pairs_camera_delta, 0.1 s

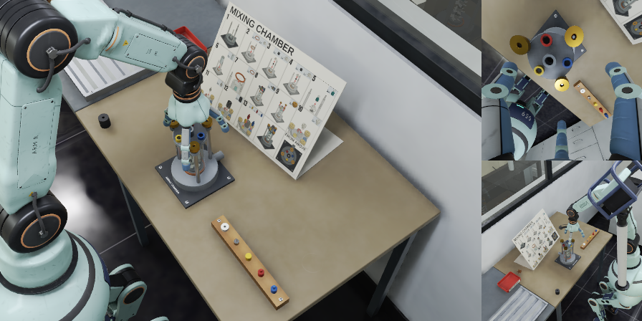R -112 -53 1306, 1 59 81, 79 49 -37, 142, tips 0 -82 147, 70 40 147, -70 40 147. Base. Camera 1235, -1 -59 -81

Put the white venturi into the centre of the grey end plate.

position x=+0 y=-2 z=-2 thumb thumb_x=+0 thumb_y=+4 thumb_z=+0 index index_x=-3 index_y=-2 index_z=-1 middle middle_x=+3 middle_y=-2 middle_z=-1 | base forward=+0 left=+0 turn_left=+0.0
